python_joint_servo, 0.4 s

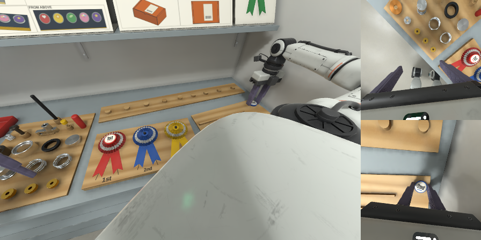R joints 88 121 -88 85 91 -91 1, 135 -712 20, 0 0 -100, -61 -79 0, 42. L joints 118 34 -105 100 -67 88 -100, 441 139 132, 0 0 -100, 30 -95 0, 128. Torso joints 286. Base. Head -52 46. Camera 120 -63 416, 43 -55 -72, -78 -62 0
right.servo_j([1.538, 2.118, -1.535, 1.476, 1.588, -1.580, 0.013])
right.gripper.move(0.042)
left.servo_j([2.066, 0.593, -1.824, 1.748, -1.161, 1.535, -1.738])
left.gripper.move(0.128)
torso.move(0.286)
base.move(0.000, 0.000, 0.000)
head.move(-0.902, 0.801)

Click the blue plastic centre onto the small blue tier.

right.servo_j([1.519, 2.118, -1.466, 1.482, 1.593, -1.633, 0.020])
right.gripper.move(0.032)
head.move(-0.901, 0.800)
